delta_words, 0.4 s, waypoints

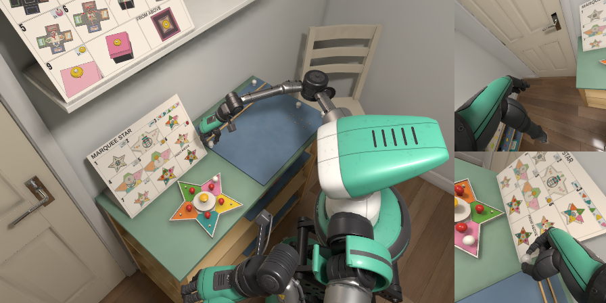R -75 1048 885, 3 100 0, -100 3 -8, 9, tips 15 28 124, 16 60 126, 7 45 63, -10 43 56, -22 42 51. L -23 731 207, 0 100 0, 100 0 -4, 96, tips 15 12 123, 21 -106 124, 4 -106 125, -13 -107 122, -28 -104 102. Base. Camera 1158, 0 78 62, 100 0 0

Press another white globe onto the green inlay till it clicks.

R left 84 down 3 near 135 ccw 3 tipright 1 close 9t501512497i501489496m500500500r500500500l500500500 L right 0 B500500500
